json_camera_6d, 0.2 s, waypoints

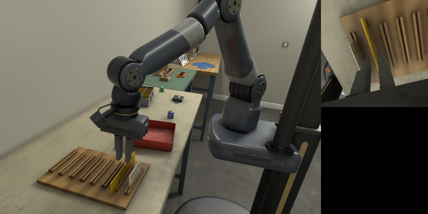R -98 131 553, -9 93 36, -96 -18 23, 15. Base. Camera 421, 8 -93 -37
{"arm": {"position": [-0.098, 0.131, 0.553], "rotation": [-0.282, 0.326, -0.902, -0.955, -0.185, 0.232], "gripper": 0.015}, "base": [0.000, 0.000, 0.000]}

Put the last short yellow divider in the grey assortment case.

{"arm": {"position": [-0.099, 0.138, 0.550], "rotation": [-0.279, 0.323, -0.904, -0.956, -0.183, 0.230], "gripper": 0.015}, "base": [0.000, 0.000, 0.000]}
